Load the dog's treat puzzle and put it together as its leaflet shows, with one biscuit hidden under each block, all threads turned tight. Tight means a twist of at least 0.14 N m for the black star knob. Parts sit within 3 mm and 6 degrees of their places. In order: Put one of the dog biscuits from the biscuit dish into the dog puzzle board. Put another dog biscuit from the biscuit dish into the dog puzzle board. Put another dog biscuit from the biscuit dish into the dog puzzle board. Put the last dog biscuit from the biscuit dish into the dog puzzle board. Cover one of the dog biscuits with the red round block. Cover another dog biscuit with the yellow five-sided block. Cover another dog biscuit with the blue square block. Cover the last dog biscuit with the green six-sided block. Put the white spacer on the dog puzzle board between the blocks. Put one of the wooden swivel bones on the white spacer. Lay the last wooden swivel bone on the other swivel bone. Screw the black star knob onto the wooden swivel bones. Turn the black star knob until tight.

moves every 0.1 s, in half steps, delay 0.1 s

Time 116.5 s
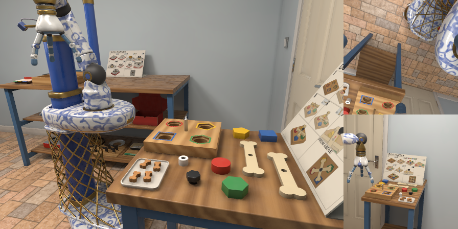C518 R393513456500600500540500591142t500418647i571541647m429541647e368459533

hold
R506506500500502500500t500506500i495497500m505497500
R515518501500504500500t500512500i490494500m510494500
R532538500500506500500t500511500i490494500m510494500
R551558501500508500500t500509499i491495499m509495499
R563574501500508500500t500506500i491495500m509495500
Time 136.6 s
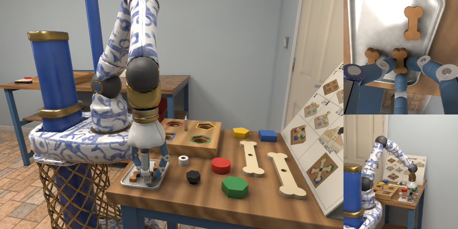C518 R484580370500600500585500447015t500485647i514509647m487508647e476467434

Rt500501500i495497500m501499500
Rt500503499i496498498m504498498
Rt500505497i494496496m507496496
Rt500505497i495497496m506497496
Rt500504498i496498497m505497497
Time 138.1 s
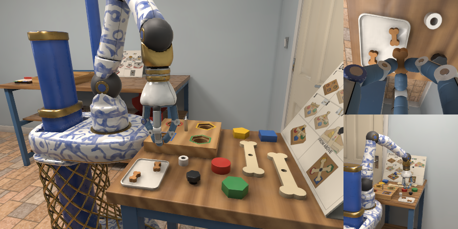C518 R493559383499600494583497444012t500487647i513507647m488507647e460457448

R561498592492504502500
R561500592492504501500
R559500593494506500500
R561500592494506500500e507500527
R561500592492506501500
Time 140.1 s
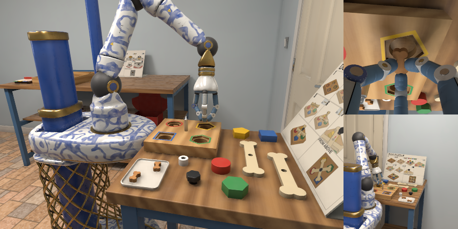C518 R528567442495597474575487435012t500487647i513507647m488507647e466460475

R500506500
R500512500500502500500
R502522499
R502528499499502498500
R500526500499502498500
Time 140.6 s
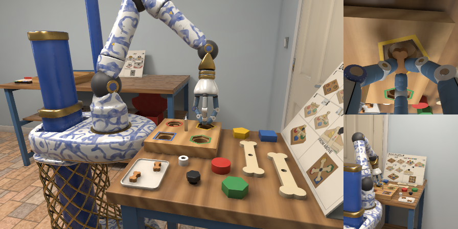C518 R528572442495596474574486434012t500487647i513507647m488507647e469462476

R500516500
R500508500500502500500
hold
hold
hold
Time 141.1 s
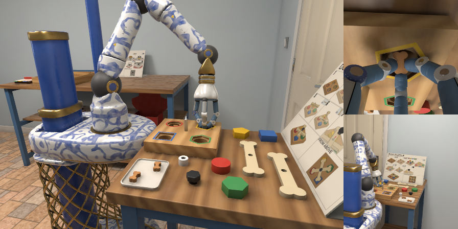C518 R528574442495596474573486433012t500487647i513507647m488507647e470463477

Rt500498500i501501500m499501500
hold
Rm499501500
Rt500498500i502501500m498501500
Rt500498500
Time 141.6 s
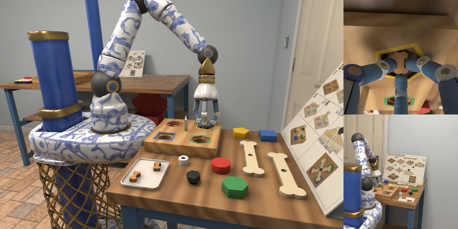C518 R528574442495596474573486433015t500485647i514508647m487508647e470463477

Rt500498500
Rt500498500i502501500m498501500
Rt500498500
Rt500498500m499500500
hold
Rt500498500i502500500
hold
R500498500
R500484500t500499500i501500500
R497466497t500500501i500501500
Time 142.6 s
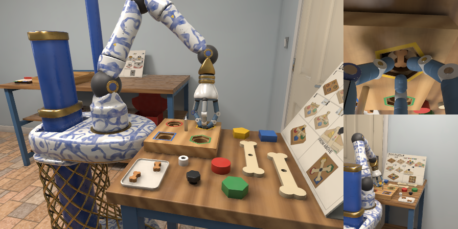C518 R528573442495596474573486433021t500481646i516509646m484509647e469462477

R489440487503498501500m499501500e462480479
R483420472504496501500
R465428448506496500500
R449450426509494501500
R441474412511492501500
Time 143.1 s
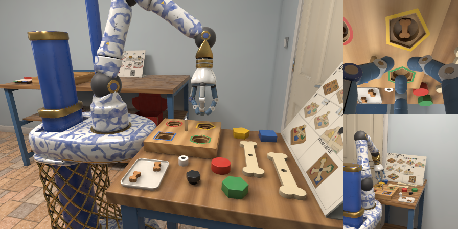C518 R523557434496597478575488435022t500481647i516510646m484510647e454455463

R437492409509492501500
R435498407509492501500
R435500407509492501500
R436500405511492501500
R437502407510492499500
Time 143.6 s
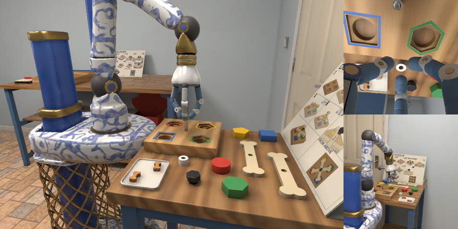C518 R508554411498599486580494440022t500481647i516510646m483510647e445454453

R437504407508492499500
R437510409508492499500
R447530420508492499500
R458550434508492499500
R475552460506494500500
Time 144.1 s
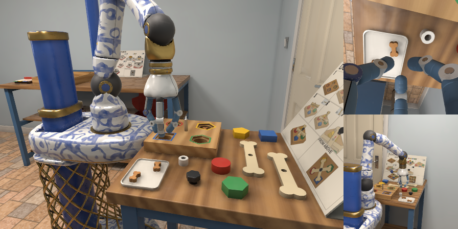C518 R490559386499600497584499446022t500481647i516510646m483510647e462457450

R489540485504496499500
R497520497
R500506500
hold
hold
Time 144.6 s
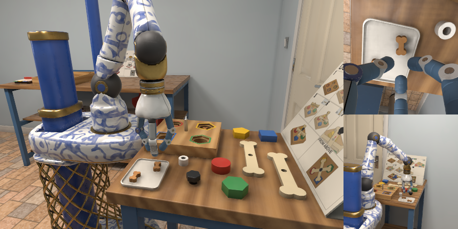C518 R488567382500600500586500448022t500481647i516510646m483510647e467459447

R500506500
R500516500
R500530500
R501540502
R500542500500502500500
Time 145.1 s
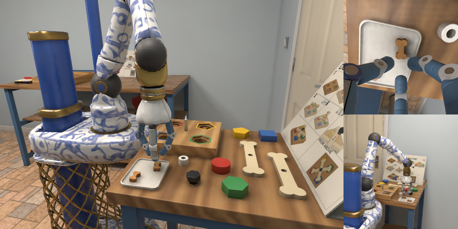C518 R488571382500600500586500448022t500481647i516510646m483510647e469460446

R500542500
R500532500
R499520503
R499508503
R500502500
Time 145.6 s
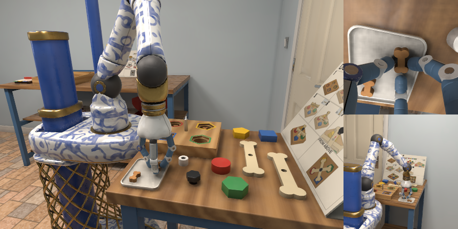C518 R488580382500600500585501448022t500481647i516510646m483510647e475464442

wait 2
Rt500504500i499499501m503498500
Rt500506500i497498501m505497500
Rt500506499i496497500
Rt500506500i495497500m505497500
Rt500506500i495497500m505496500
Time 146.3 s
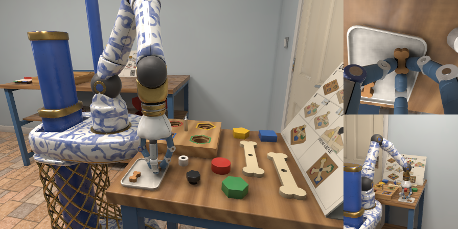C518 R488580382500600500585500448014t500486647i514509647m487508647e475464442

Rt500503498i496497497m505497497
Rt500504497i494496496m507496496
Rm507496495
R500498500i494497497m506496496
R501486502
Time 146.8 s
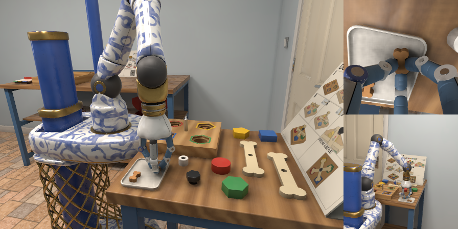C518 R488580382500600500585500448011t500487647i513507647m488507647e475464442

R506472505498500501500e490492520
R521454519494502502500e480484542
R541444535490506503500
R558458551487510504500
R572478561484512503500
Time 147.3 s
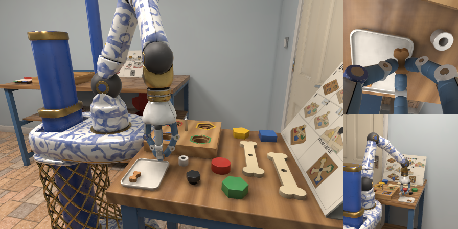C518 R494570387499600495584498445011t500487647i513507647m488507647e468459454

R579492565484510503500
R577498566486510502500
R577500566485510500500e528520569
R572500561484510501500
R552500546487508500500
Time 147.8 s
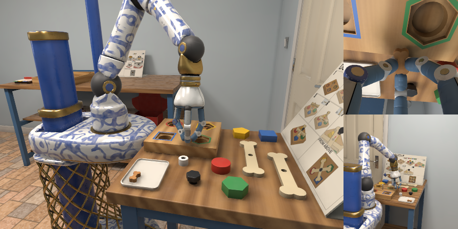C518 R515568405495598480578491438011t500487647i513507647m488507647e474463472

R532500528492506501500
R516498512
R506500505
hold
hold
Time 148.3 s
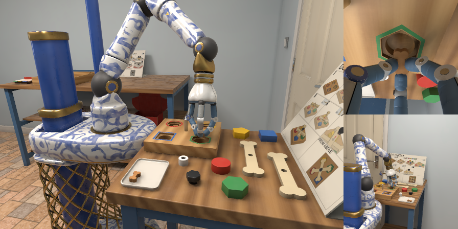C518 R521568410494597475575488435011t500487647i513507647m488507647e476466476

R497496509499500498500
R495492518
R494494514
hold
hold
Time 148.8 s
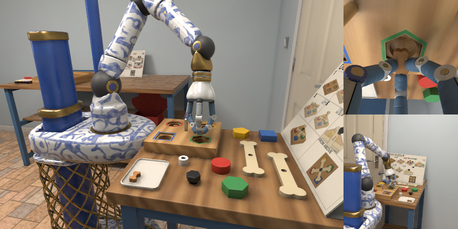C518 R520567413495597474575487436011t500487647i513507647m488507647e473464477

Ri494498497m505497497
R500500500
R500506500
R502512499
R502522499
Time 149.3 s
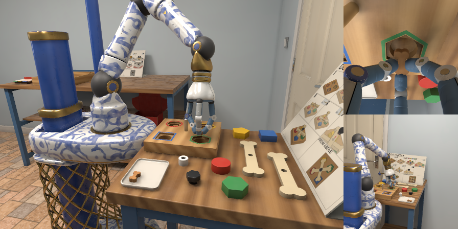C518 R520567413495597475575487436012t500488647i512508646m488507647e473465477

R500528500
R500524500
R500516500
R500508500
hold
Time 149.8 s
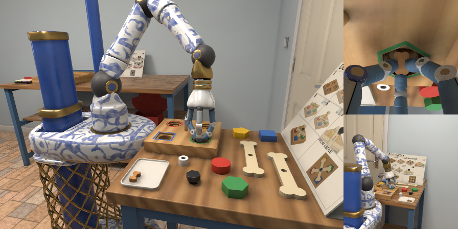C518 R520574413494597475575487435012t500488647i512508646m488507646e477467477

hold
Rt500498500i501501500m499501500
hold
Ri501501500m498501500
Rt500498500i502501500
Rt500498500m498501500
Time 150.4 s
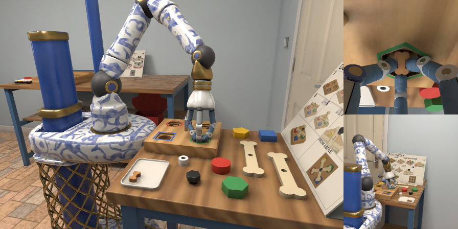C518 R520574413495597475575487435015t500486647i514509647m486508647e477467477

hold
Rt500498500i502501500
Rm499501500
Rt500498500i502501500
Ri502501500
Rt500498500
Ri501500500
R498498501i499499500m499500500
R495488497
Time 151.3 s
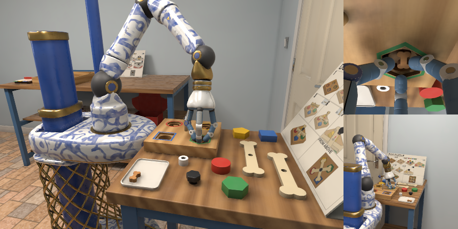C518 R520574413495597475575487435022t500482646i518511647m484510647e477467477

R486476490501498502500t500498501
R466468471505486503500
R443470453509474503500
R426480439513464507500
R421492435513456508500
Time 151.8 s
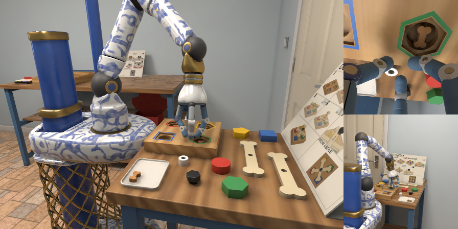C518 R511567405496598478584492446023t500480647i517510647m483510647e469461470

R423498434514452506500
R421500435514452504500
R420500433514452504500
R421498435514450504500
R426498438513450502500
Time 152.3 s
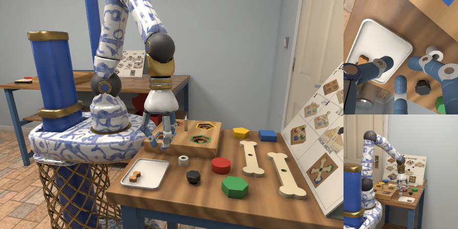C518 R488567386499600492600501492023t500480647i517510647m483510647e459456450

R428500439511452501500
R446500454508462499500
R466500473506472500500
R483500486503484501500
R496500495
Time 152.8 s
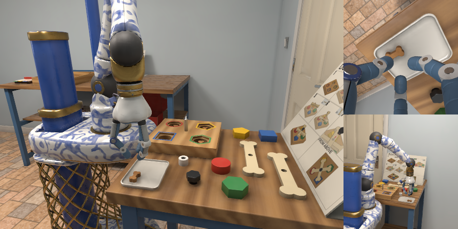C518 R475567375500600500597500523023t500480647i517510647m483510647e460458442

R500500500500500500500
hold
hold
R500506500
R500516500
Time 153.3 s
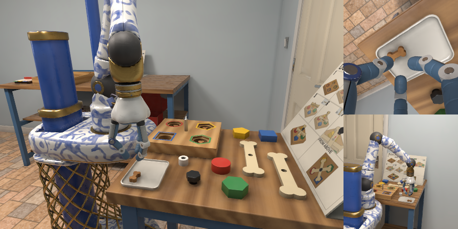C518 R475567375500600500597500523023t500480647i517510647m483510647e461458441

R500528500
R500538500500498500500
R500544500
R500542500e530516482
R500532500
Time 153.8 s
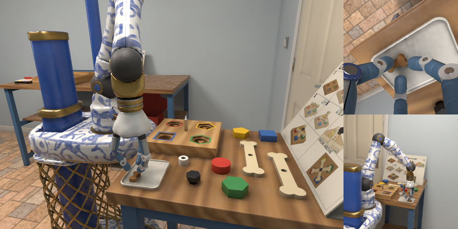C518 R475577375500600500597500524023t500480647i517510647m483510647e467462437

R500520500
R500508500
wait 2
R500500500
Rt500504499i498498500m503499500
Rt500506499i496497500m505498500
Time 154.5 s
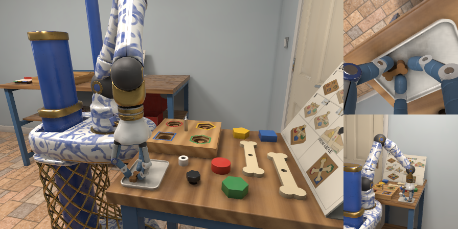C518 R475580375500600500597500524023t500480647i517510647m483510647e469463436

Rt500506500m505497500
Rt500505500i496498500m505497500
Rt500505500i495498500m505497500
Rt500502498i497499498m503498498
Rt500504497i494496496m506496496
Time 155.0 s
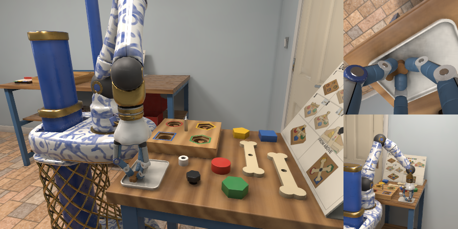C518 R475580375500600500597500524012t500487647i513507648m488507648e469463436

hold
Ri495497497
Rt500503499i496498498m504498498
R500496500
R501484502
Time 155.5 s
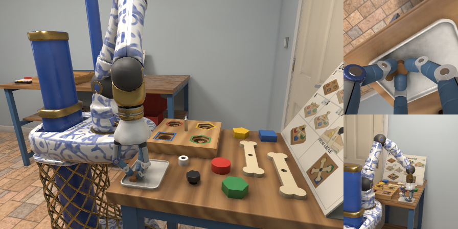C518 R475580375500600500597500524012t500486646i513507646m488507647e469463436

R502468508
R510448532506500498500
R521440558510502497500
R530456583513504496500
R538478601517504495500t500504498m505497497
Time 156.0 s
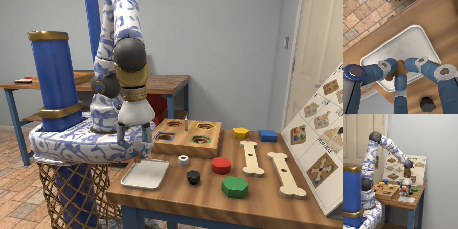C518 R478569384502600504597497523012t500486646i513507646m488507647e460458443

R541492609518502496500i495497498m506497497
R539498609518502496500
R538500607517502495500
R536500600517502495500
R526500576515502495500
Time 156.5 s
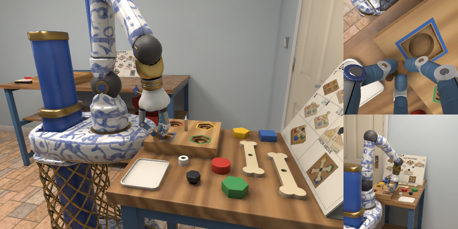C518 R489567413506598517598490520012t500487646i513507646m488507646e444454450

R518500549511502496500
R508500525508502498500
Rt500503499i496498498m504498498
hold
hold
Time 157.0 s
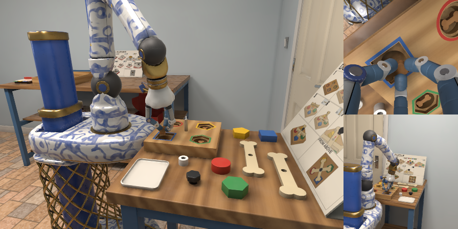C518 R492567422509597524598487518012t500487646i513507646m488507646e441454450

R500504500
R499512498
R499522498
R499528498
R499524498
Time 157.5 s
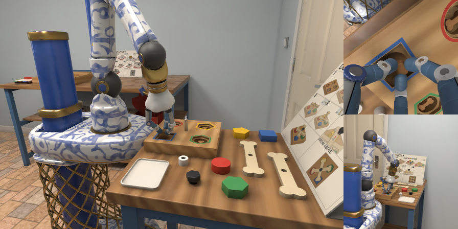C518 R492571422508597524598487517012t500487646i513507646m488507646e445454450

R500516500
hold
hold
hold
Rt500498500i501501500m499501500
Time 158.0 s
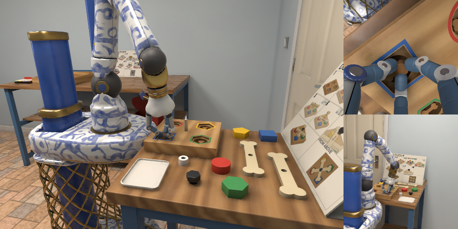C518 R492574422509597524598487517012t500487646i513507646m488507646e449454450

hold
Ri501501500m498501500
Rt500498500i502501500
hold
Rt500498500m498501500
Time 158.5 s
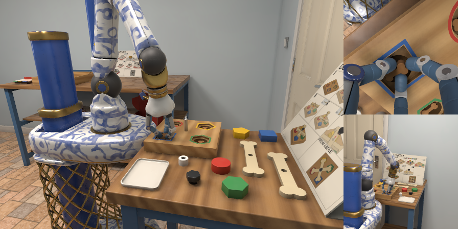C518 R492574422509597524598487517017t500484646i515508647m486508647e449454450

Rt500498500i501501500
Rt500498500
Rt500498500m498501500
Rt500497500
Rm498501500
Rm498501500
Rt500498501i501501500m499500500
R498490501
R498480501
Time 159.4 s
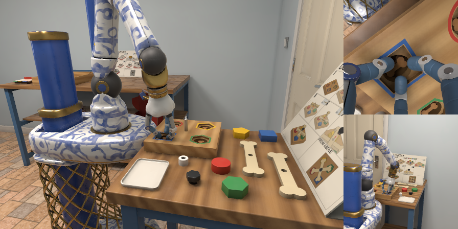C518 R492573422509597524598487517023t500481646i517509647m483510646e449454450

R500474500
R500476500
R500486500
hold
hold
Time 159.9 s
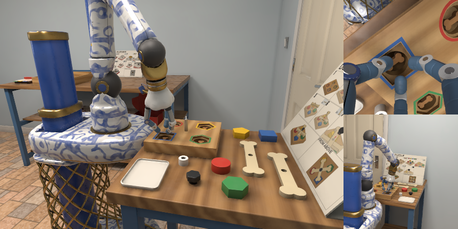C518 R492568422509597524598487517024t500480647i517510647m483510646e443454450

R502488499t500498500i503501500m498501500
R502474499500498500500t500492500i507504500m493504500
R515456500499492496500t500487500i512507500m488507500
R535446497498486492500t500483500i515509500m485509500
R556454493496482489500m488507500
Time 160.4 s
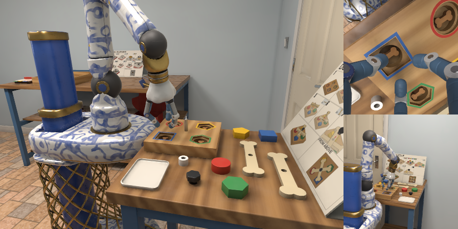C518 R494561422510597524597485521042t500470647i525514647m475514646e438453450

R572468490497478484500
R581484491497476484500
R581496491495474485500
R583508490495474483500
R579520490495476483500e578514509
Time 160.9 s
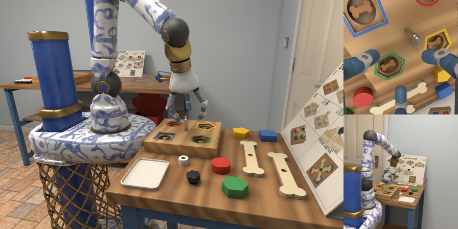C518 R517556419518596523585474545064t500460647i534520647m465520647e452455451

R565538492495476483500
R549552495493478483500
R526548496493482485500
R510534497496486489500
R502518499
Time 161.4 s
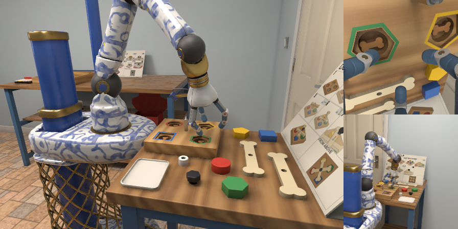C518 R528567418525594523572466561064t500460647i534520647m465520647e467459451

hold
hold
hold
R500502500
R500506500
R500510500
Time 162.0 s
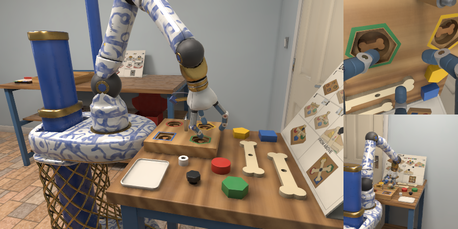C518 R528568418526594523571466562064t500460647i534520647m465520646e467459451

R500512500
R500512500
R500510500
R501510502
R499510503
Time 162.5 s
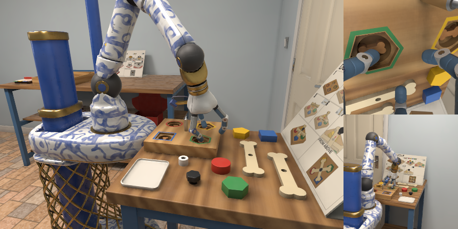C518 R528571418526594523571466562064t500460647i534520647m465520647e469460450

R498510501
R500500500
hold
Rt500498500
hold
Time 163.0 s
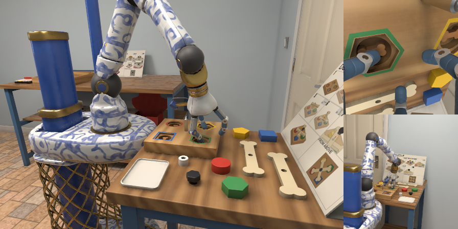C518 R528572419525594523571466562063t500461647i534520647m465520647e470460450

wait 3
R499500503
R497500505t500499501
R497500505
R499500504t500498501
hold
R501502502t500498500
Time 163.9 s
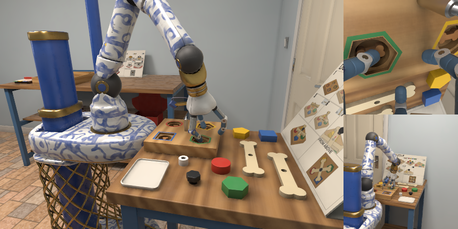C518 R528572419525594522571466562063t500461647i534520647m465520646e469460451

hold
hold
R500486500
R500472500
R498466501t500501500
R500468500t500501500
